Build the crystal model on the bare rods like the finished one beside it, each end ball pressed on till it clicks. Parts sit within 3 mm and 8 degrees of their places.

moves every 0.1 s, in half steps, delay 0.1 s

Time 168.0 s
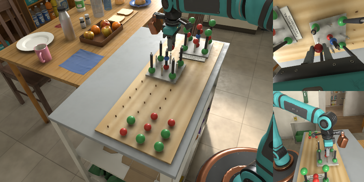C544 R534646471500600500452500412028

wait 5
R500496496
hold
hold
hold
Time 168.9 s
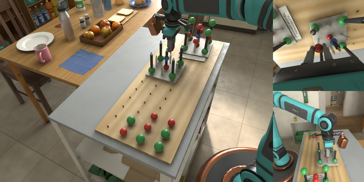C544 R533647471500600500452500412028

R502504498
R502514498
R502520500
R502522498
R502520498
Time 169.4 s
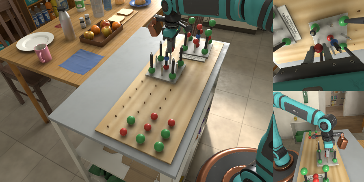C544 R533649471500600500452500412028

R500516498
R500510498
hold
hold
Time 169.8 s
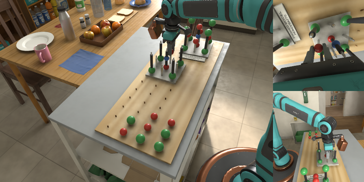C544 R533652471500600500452500412028

R502504498
R502510498
R502514498
R502516498
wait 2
R500510498
R500504498
R500500498
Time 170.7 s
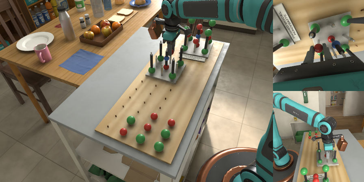C544 R533652471500600500452500412028

R502498498
hold
R502498496500500500510
hold
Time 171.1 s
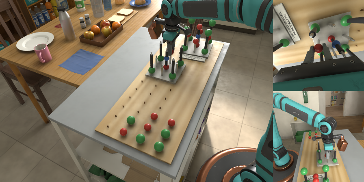C544 R533652471500600500452500412038

R500494498
R500486498
R500476498
R502466496
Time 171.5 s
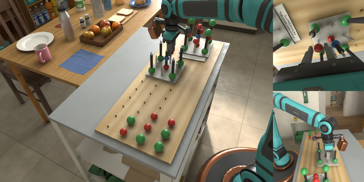C544 R533651471500600500452500412038

R502460496
R500464498
R500474498
R500484498
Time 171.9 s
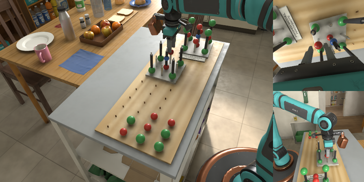C544 R533645471500600500452500412038

hold
hold
R500498498500500500462
R500498498
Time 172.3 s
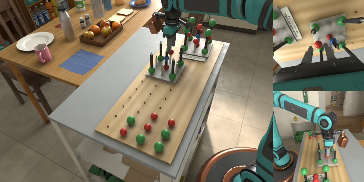C544 R533645471500600500452500412032

hold
hold
R502498498
R502506498
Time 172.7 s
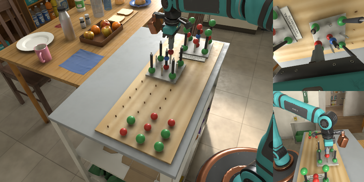C544 R533645471500600500452500412000

R502516498
R500524496
R500528496
R500530498
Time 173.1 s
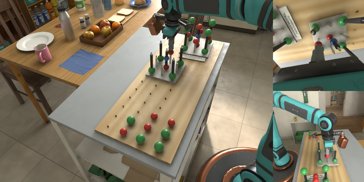C544 R533646471500600500452500412000

R500536498
R500536498
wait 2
R500518498498500500500
R500496498
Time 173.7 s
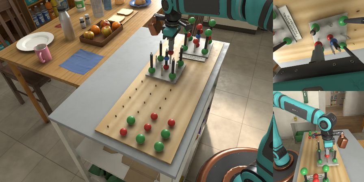C544 R533647471500600501452501412000

R500460494
R497420486
R492386462
R487378437500500500540
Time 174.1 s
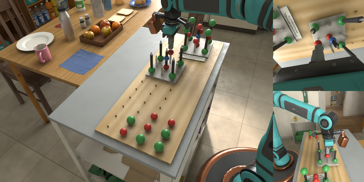C544 R533640470500600500452500412000

R478400409500500500500
R471428387
R464460370
R462480362
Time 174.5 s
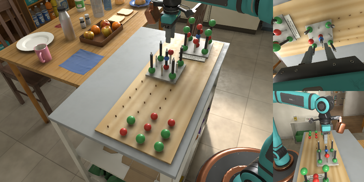C544 R529625456500600500452500412040

R461496360
R461504360
R461510358
R461516360
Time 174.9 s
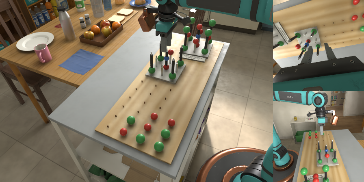C544 R522624433500600500452500412040

R461524360
R462532362
R464544366
R464556372
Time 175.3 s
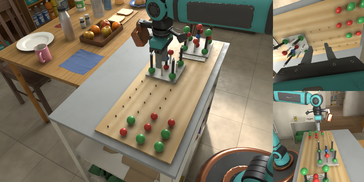C544 R515628410500600500452501412040

R466572379
R471586391
R476600411
R483608433
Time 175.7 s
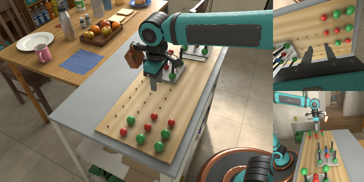C544 R509640391500600500452501412040

R488602455
R495590474
R497566486
R500544494
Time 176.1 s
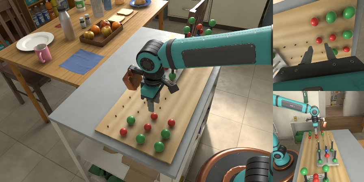C544 R507657384500600500452500412040

R502522498
hold
R502502500
hold
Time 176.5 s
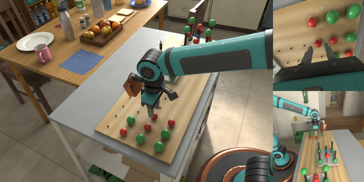C544 R507661383500600500452500412040

hold
hold
hold
R502498500
R502498502
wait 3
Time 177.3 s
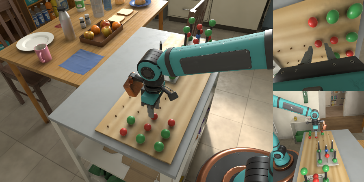C544 R507661383500600500452500412040

R502510498
R502522498
R502534498
R502538500
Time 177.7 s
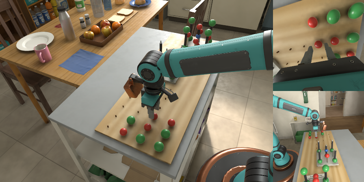C544 R507664383500600500452500412040

R502534500
R502526500
hold
R502504498
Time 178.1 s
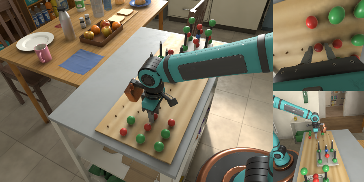C544 R507669383500600500452500412040

hold
R502498498500500500478
hold
hold
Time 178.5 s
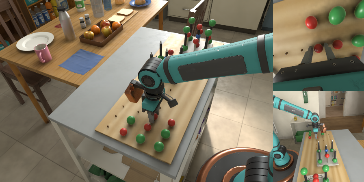C544 R507670383500600500452500412028

hold
R500496500
R502482500
R502462500
R504432502
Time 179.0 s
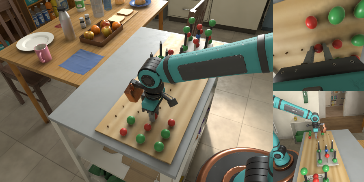C544 R507667383500600500452500412028

R504408508
R511390522
R518380537
R527384557
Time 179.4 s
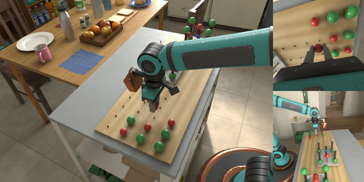C544 R508651386500600500452500412028

R536394576
R542412592
R549428606
R553444614
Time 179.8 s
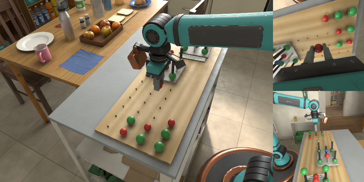C544 R514635400500600499452499412028

R556456620
R558468623
R558478625
R558486625
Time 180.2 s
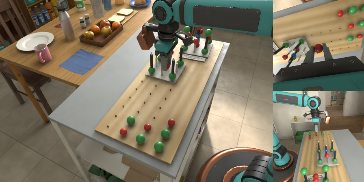C544 R524629420500600499452499412028

R558494625
R558506625
R556522622
R549548604
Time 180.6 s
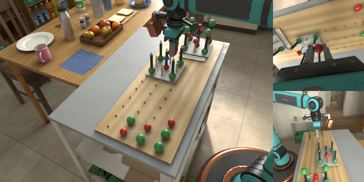C544 R533630441500600499452499412028

R538568582
R527576555
R515574531
R509558514
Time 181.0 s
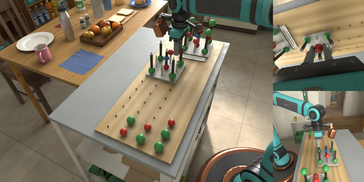C544 R539641452500600499452499412028

R502540502
hold
R500508498
hold
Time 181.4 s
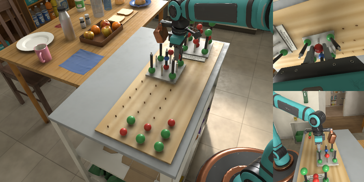C544 R539647453500600500452500412028

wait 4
R500498496
hold
hold
hold
R502508496
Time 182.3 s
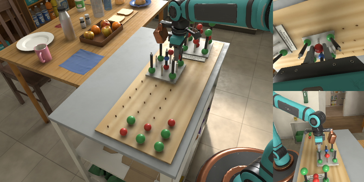C544 R539647453500600500452500412028

R502518496
R502526498
R502526498
hold
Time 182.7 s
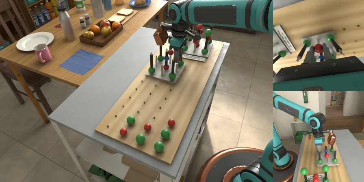C544 R539651452500600500452500412028

hold
hold
R500498498
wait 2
R502498498502500500510
hold
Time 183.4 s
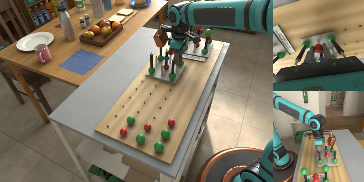C544 R539652452500600500452500412028

hold
hold
R500492498
R500482498
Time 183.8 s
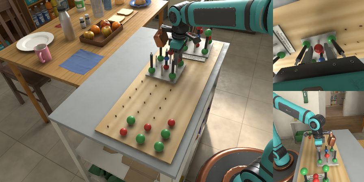C544 R539652452500600500452500412038

R500470498
R500464496
R500464496
R500470498
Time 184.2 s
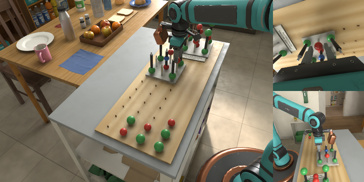C544 R539647452500600500452500412038

R500480498
hold
hold
R502496498
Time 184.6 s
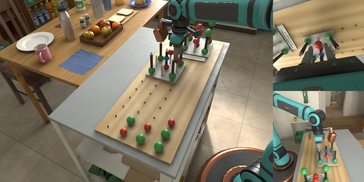C544 R539645452500600500452500412038

R502496498500500500462
hold
hold
hold
hold
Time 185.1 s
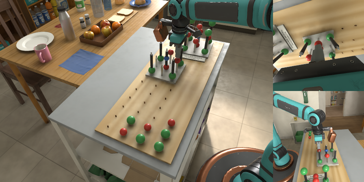C544 R539645452500600500452500412000

hold
R500502498
R500512498
R500522498
R502528498
R502528498
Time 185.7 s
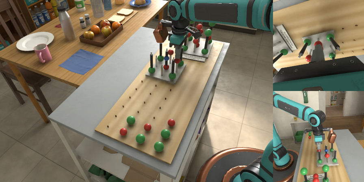C544 R539647452500600500452500412000

R502532498
R502534498498500500500
hold
hold
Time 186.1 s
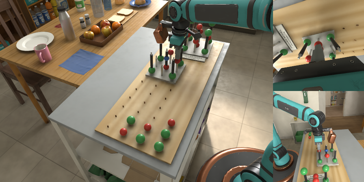C544 R539647452499600501452501412000

hold
R502516498
R502496496
R502458494
R499416486
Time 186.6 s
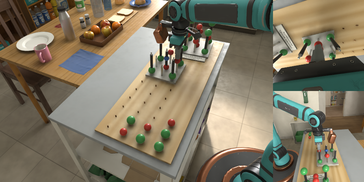C544 R539646452500600500452500412000

R496382464
R491378438500500500540
R486402407
R481432383
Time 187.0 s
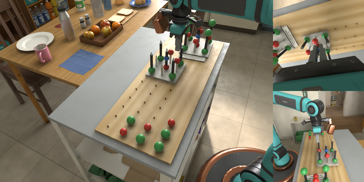C544 R537628444500600500452500412030

R478464365
R475486357
R475502355
R475512355
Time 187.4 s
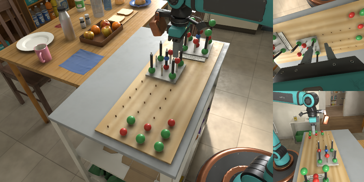C544 R533624422500600500452501412040

R475520355
R475528357
R476542361
R478556367
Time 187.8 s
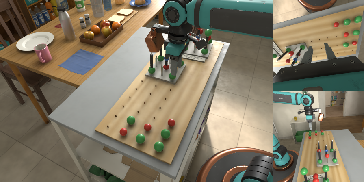C544 R528628398500600501452501412040

R478574377
R481590391
R486606413
R489614432
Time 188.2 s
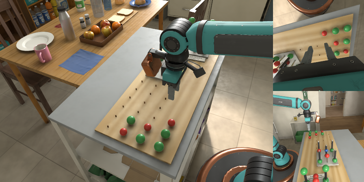C544 R524642380501600501452501412040

R494606456
R497592474
R499566488
R500546494
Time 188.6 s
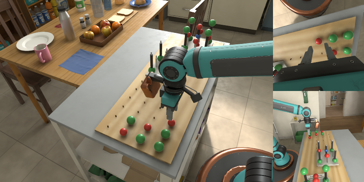C544 R523658374500600500452500412040

R500524498
hold
hold
hold
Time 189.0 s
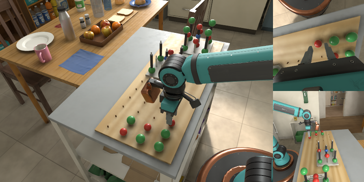C544 R523661374500600500452500412040

hold
hold
R502498500
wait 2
R502510500
R502522500
R502536500
R502540500
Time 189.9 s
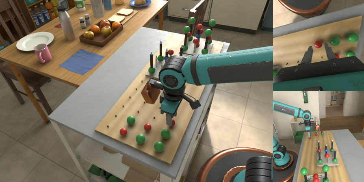C544 R523664374500600500452500412040

R502534500
R502524500
hold
R502506500
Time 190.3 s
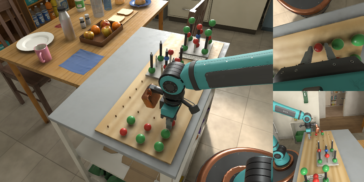C544 R523669374500600500452500412040

hold
hold
R502498500500500500478
hold
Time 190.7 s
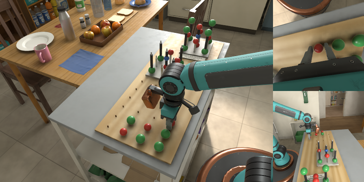C544 R523670374500600500452500412032

hold
hold
R502496498
R502482498
R500462500
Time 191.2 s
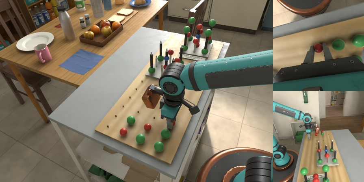C544 R523669374500600500452500412028

R500432502
R500406508
R499386524
R498380544
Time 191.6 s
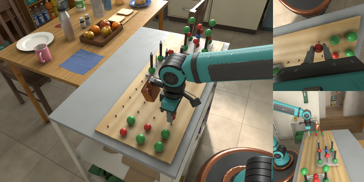C544 R523656376500600500452500412028

R493388568
R490400589
R489420609
R490436621
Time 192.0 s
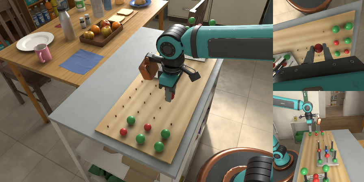C544 R522639389500600499452499412028

R488456631
R488468635
R486482639
R486490639
